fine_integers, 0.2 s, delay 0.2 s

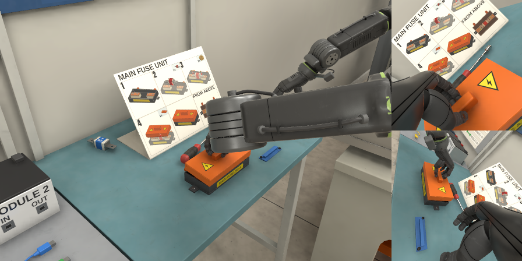R 385 -306 160, 0 0 -100, 87 50 0, 48, tips 12 9 104, 18 70 105, 3 70 105, -11 70 102, -23 72 92. L 520 -77 81, 9 -4 -100, -94 32 -10, 13, tips 12 -25 104, 17 -51 105, 4 -51 105, -10 -50 102, -24 -47 92. Base. Camera 201 678 648, 40 -76 -51, -89 -46 -1
38462,-30561,16036,-15704,-27205,-68,4827,1246,887,10440,1778,6982,10521,332,6967,10537,-1058,6988,10204,-2302,7156,9150,51961,-7727,8083,-18054,25084,-1353,1321,1241,-2543,10376,1715,-5134,10543,363,-5115,10510,-1048,-5040,10244,-2368,-4695,9195,0,0,0

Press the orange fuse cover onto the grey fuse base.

38433,-30564,16052,-15709,-27210,-56,4840,1266,829,10441,1780,7001,10523,331,6957,10534,-1056,6986,10191,-2334,7165,9127,52393,-7835,7557,-18424,25542,-331,33,1334,-3930,9980,1692,-4213,10243,345,-4739,10326,-979,-4768,10158,-2362,-4692,9196,-5,2,0
